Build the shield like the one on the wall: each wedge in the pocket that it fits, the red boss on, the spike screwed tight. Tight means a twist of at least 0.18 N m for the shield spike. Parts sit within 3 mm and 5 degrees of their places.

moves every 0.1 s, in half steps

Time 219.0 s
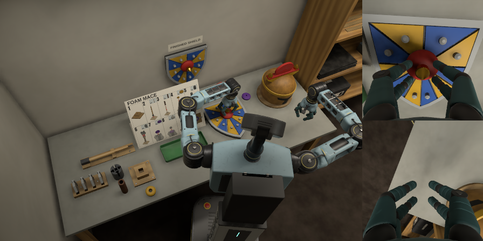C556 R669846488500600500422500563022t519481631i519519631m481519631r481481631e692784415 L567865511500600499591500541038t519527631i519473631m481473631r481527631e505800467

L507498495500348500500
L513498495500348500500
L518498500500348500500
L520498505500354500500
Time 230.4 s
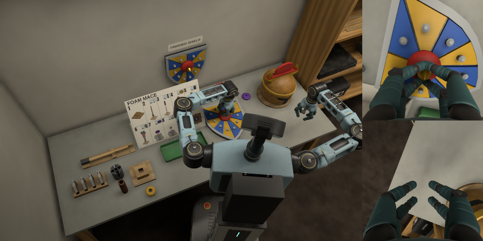C556 R669846488500600500422500563022t519481631i519519631m481519631r481481631e692784415 L563866508500600500564501423000t519507627i519501626m481496630r481503630e500800466

Lt499520504i500471505m500476502r500524502
Lt500521504i500469505m500474503r500527503
Lt500510501i500479502m500483501r500523501
Lt500502500i500493500m500494500r500511500
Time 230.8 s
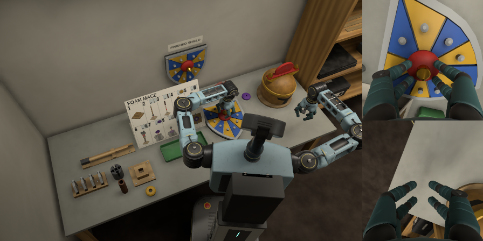C556 R669846488500600500422500563022t519481631i519519631m481519631r481481631e692784415 L563865508500600501564501423042t518529631i519471631m481472631r481530631e500800466

Li500501500r500501500
L499498497500480500500r500496500
L500498496500442500500i500502500
L503496495500406500500
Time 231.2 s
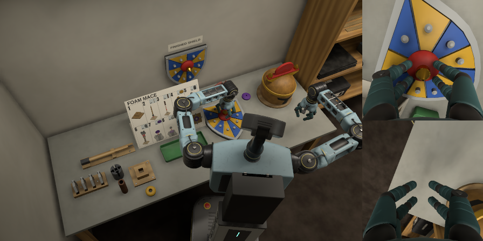C556 R669846488500600500422500563022t519481631i519519631m481519631r481481631e692784415 L563865508500600500575501434039t518528631i519472631m481472631r481528631e500800466

L500496496500382500500
L500496496500372500500
L499498493500370500500
L501498489500370500500
